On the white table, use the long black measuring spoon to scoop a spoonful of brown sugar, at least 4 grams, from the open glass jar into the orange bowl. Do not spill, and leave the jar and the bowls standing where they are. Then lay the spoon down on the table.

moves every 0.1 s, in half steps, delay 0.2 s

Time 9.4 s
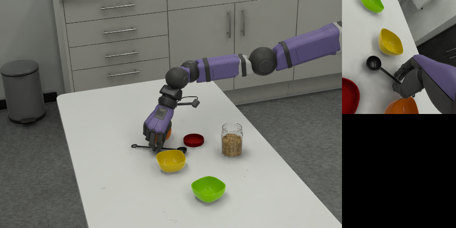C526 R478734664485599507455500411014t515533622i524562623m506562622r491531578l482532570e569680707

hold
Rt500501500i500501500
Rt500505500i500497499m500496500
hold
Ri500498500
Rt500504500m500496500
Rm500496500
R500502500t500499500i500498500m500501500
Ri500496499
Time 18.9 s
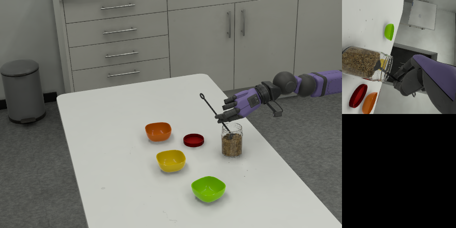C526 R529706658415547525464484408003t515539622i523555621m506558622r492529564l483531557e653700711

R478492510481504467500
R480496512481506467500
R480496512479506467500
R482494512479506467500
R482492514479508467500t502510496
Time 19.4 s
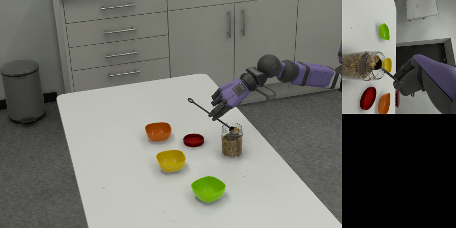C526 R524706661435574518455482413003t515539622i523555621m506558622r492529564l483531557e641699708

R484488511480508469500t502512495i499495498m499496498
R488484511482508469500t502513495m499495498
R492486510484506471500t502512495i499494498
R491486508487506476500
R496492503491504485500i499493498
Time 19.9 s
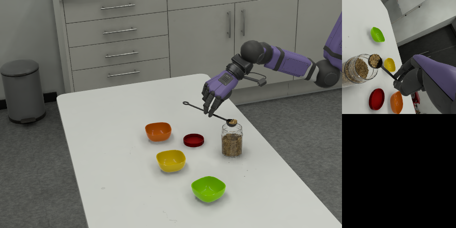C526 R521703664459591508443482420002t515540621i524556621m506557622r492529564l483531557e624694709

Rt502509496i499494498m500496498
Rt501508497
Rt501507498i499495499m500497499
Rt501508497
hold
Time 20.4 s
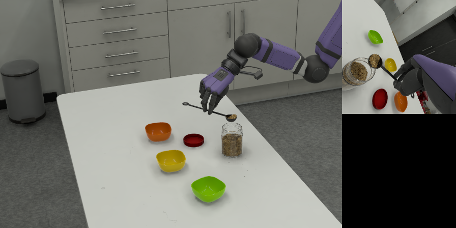C526 R521702665467594504440483422002t515539621i524556621m506557622r492529564l483531557e614690710

hold
hold
hold
hold
hold
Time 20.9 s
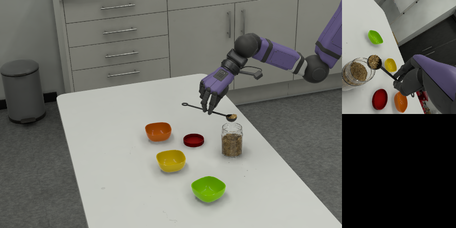C526 R521702665467594504440483422003t515539621i524555621m506558623r492529564l483531557e614690710

hold
R489500504500502500500
R475500509502504500500
R456498515504508499500
R441498520504510499500
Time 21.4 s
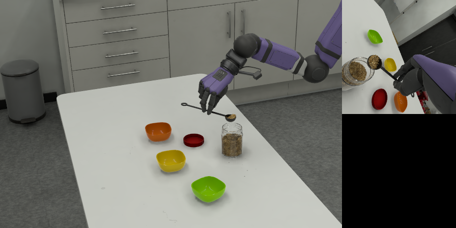C526 R519702666467594505439483422003t515539621i524555621m506558623r492529564l483531557e614690710

R428502528504512499500
R421506536504516497500t502510496m500496498
R420514538504518497500t502512495i498495498m500495498
R420520540504518499500i498494498
R425528543504516499500t502513495i498493498m500494498
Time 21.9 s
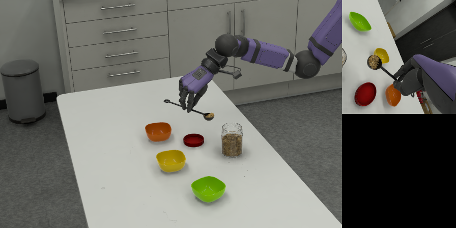C526 R502703673470595511431487429002t515539621i524555621m506558622r492529564l483531557e606685709

R428532547504518499500
R430536550504518497500
R435538551504518497500
R436536557506518499500
R440532561506520499500
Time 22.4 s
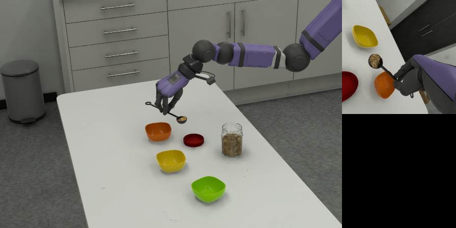C526 R483711684475595518420491440002t515539621i524555621m507557623r492529564l483531557e597678708

R446526559504518497500
R453516554502516498500
R466508543502512500500
R479506529502510500500
R491504514t502511496i499495498m499496498
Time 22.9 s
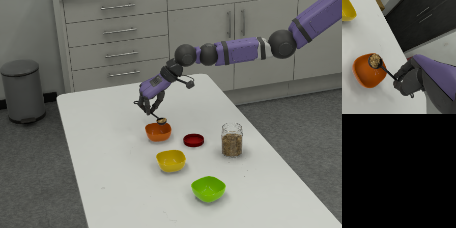C526 R469718699481595524412494453002t515539621i524555621m507557623r492529564l483531557e585666709

Rt501509497i499496499m499497499
hold
hold
hold
hold
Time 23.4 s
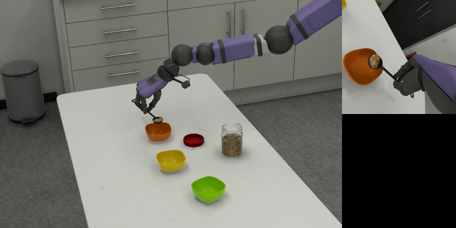C526 R467718702482595525411495456002t515539622i523555621m506557623r492529564l483531557e582662710

hold
hold
R497496496507496505500
R497490494512494508500
R498488492516492509500
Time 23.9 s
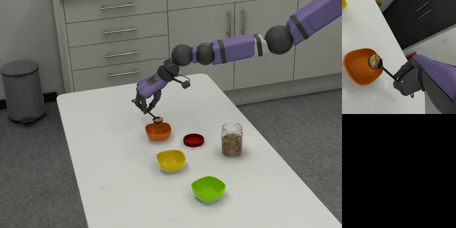C526 R467718702482595525411495455002t515539622i523555621m506557623r492529564l483531557e582662710

R499486494519492513500
R498484490523488516500
R499482484530484519500
R499478482535482522500
R502478479535482524500
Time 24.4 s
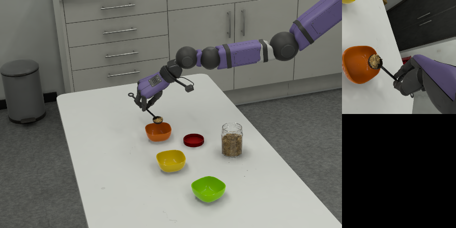C526 R466714700468586539416493446002t515539622i523555621m506557623r492529564l483531557e586666706

R504480479535482524500
R504482477535482524500
R505482475537482523500
R508486476537482523500
R508488476535482524500
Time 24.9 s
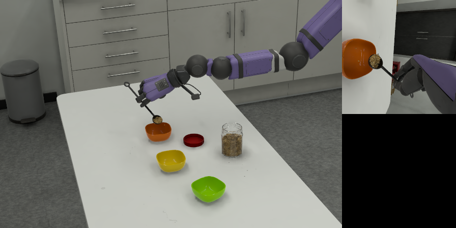C526 R465708695444561556427496431002t515539622i523555621m506557623r492529564l483531557e593674700

R510490476535482524500
R511492473535482524500
R513494473535482524500
R513496473537480523500
R513498475537482523500
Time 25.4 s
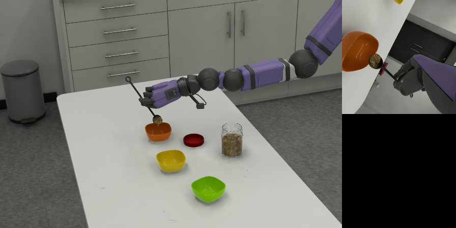C526 R467704689425528560439506421002t515539622i523555621m506557623r492529564l483531557e601680698

R514500477535482524500
R516504477535482524500
R518506476535482524500
R518508476535480522500
R516508479535480522500
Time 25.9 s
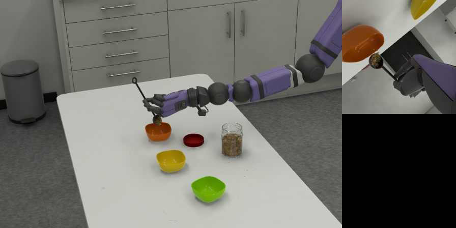C526 R470702682413492549450522416002t515539622i523555621m506557623r492529564l483531557e607684699

R517514480537482523500t501510496i500496499m500495498
R519516480535482524500
R517516482535482524500
R516516487535482524500
R516518487535482522500
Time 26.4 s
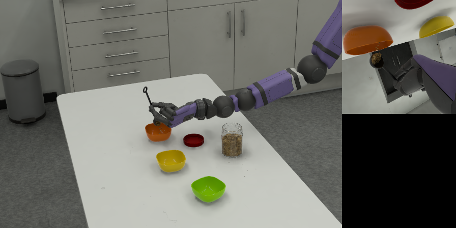C526 R475704675412461527458539418002t515539622i524555621m506557623r492529564l483531557e610686702

R512516489528486517500
R509514494521488512500
R507510493516490511500t502511496
R506508497514492509500
R504506497509496506500
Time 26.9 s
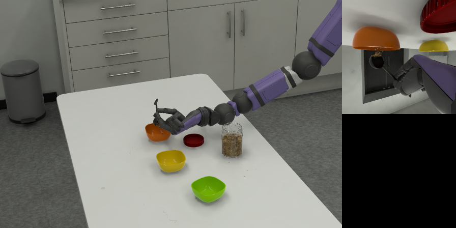C526 R479708671418443503461552424002t515539622i524555621m506557623r492529564l483531557e606684706

R502502500
hold
hold
hold
hold
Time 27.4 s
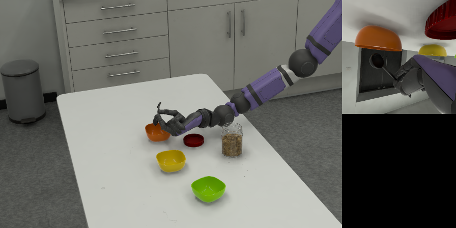C526 R480709671420440498460555426002t515540622i524556621m506557623r492529564l483531557e603683707

R496492503495498493500
R495484505489500486500
R494470511481500477500
R493462516475502466500
R490458524470502459500
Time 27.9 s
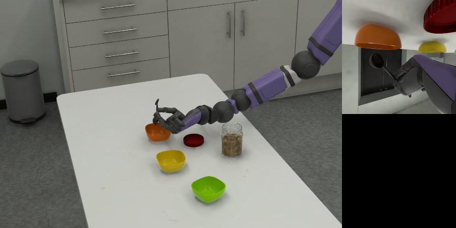C526 R479707672416445501464554423002t515540622i524556621m506557623r492529564l483531557e606684707

R491460526467504457500
R491468528465506456500
R493476528466506454500
R496482529466506454500
R496488533468508453500t502512495i499495498m500494497
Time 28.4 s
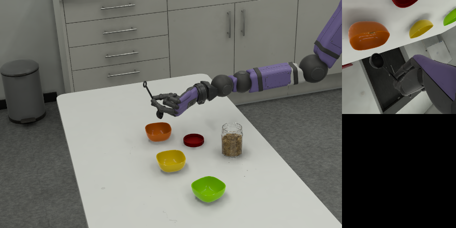C526 R476699678403482514480540411002t515540622i524556621m506557623r492529564l483531557e613689709

R500498533468510453500
R503502534468510453500i498494498
R505510538470512453500t502512495m499494497
R506514540470514453500i498493498m499496498
R508522541472514452500
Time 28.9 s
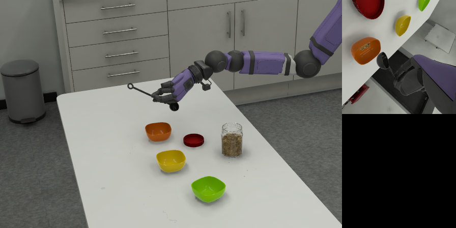C526 R477699687406529520485521403000t515541621i524556621m506555622r492529564l483531557e608686713

R512528542472516452500i498492498m500497499
R515534546474518452500
R519542545474518452500
R519546547475520454500
R524552550477522454500
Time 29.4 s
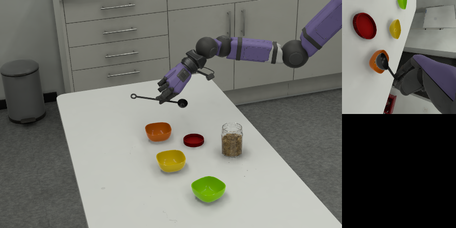C526 R481708699431569520476505403000t514541621i524556621m506555622r492529564l483531557e599679720

R526558550479524453500
R528562548481522455500
R524556540484520462500
R520546531489516474500
R514534518493510485500
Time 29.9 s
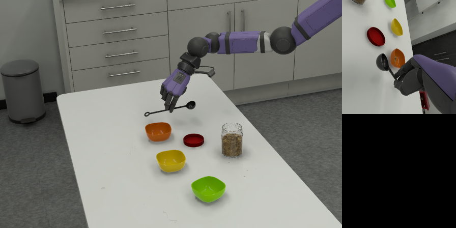C526 R489723712469594514458500409000t514541621i524556621m506555622r492529564l483531557e590670729

R506526511496504491500
R501522506
R500522502
R502522500
R502518498
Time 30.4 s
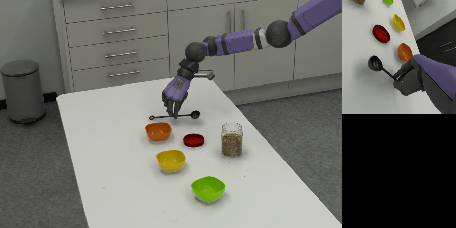C526 R492731715480597511452500412000t515540621i524556621m506555622r492529564l483531557e587665733

R502514500t501505498i500498499m500499500l501500501
Rt501504499i500499500m500501501r499500501l501500503
Rr499500503l501500505
hold
R502500500500500500500t501506498r500501502l501500504
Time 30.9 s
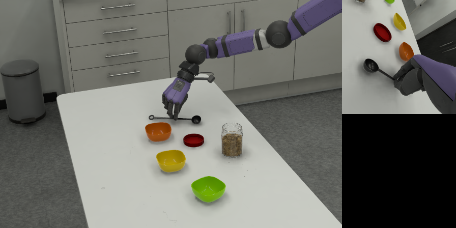C526 R491733715479597511452500412000t515541621i523553621m506553621r492529565l483531557e587665732

hold
hold
Rm500499500r499500500l500500502
Ri500498499
R500500500
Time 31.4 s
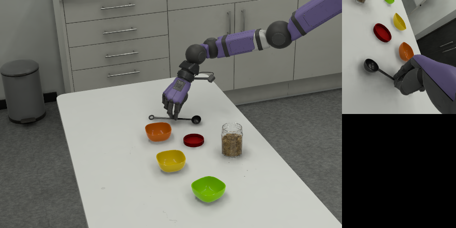C526 R492732715479597511452500412000t515542621i523553621m506554622r492530569l483531561e587665732

Rr500500499
hold
hold
hold
R500500500
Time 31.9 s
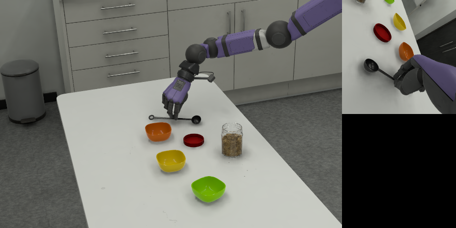C526 R492732715479597511452500412000t515543621i524553620m506554622r492530570l482531562e587665732

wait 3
Rt501504499m500500499r500500499l501500502
Rt501499500i500502501m500503500r500500502
Rt500491501i501508502m500509501r500500505l500500502
Rt500487501i500511502m500511501r500502507l499502508
Rt500488501i500511502
Rt500493501i499506501
hold
hold
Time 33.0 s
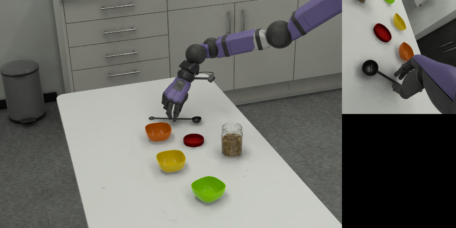C526 R492732715479597511452500412018t515531622i524564623m506564622r492531577l482532569e587665732

R500498500
R500492498
R502482498500502498500
R502468500
R500452500500500500500
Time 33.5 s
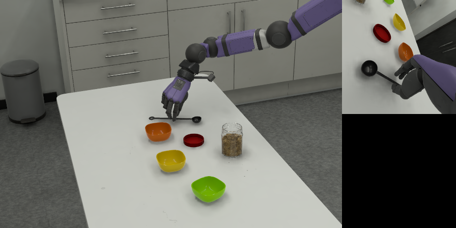C526 R492731715479597511452500412021t515529622i523565623m506565622r492532578l481532570e587665732

R498432500
R498422498
R498434500
R500458500
R502480500
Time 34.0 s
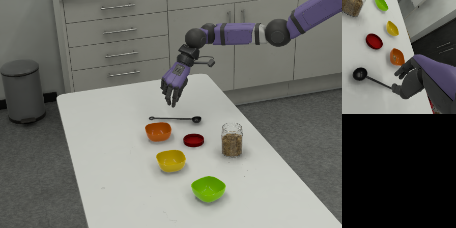C526 R492716715479597511452500412021t515529622i523565623m506565622r492532578l481532570e586664733

hold
hold
hold
hold
hold
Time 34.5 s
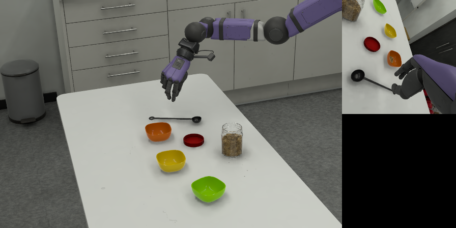C526 R492712715480597511452500412021t515529622i523565623m506565622r492532578l481532570e585662734

hold
hold
hold
hold
hold
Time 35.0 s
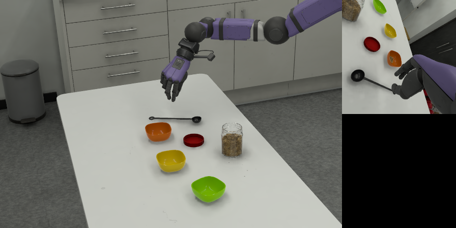C526 R492712715480597511452500412021t515529622i523565623m506565622r492532578l481532570e585662734

done
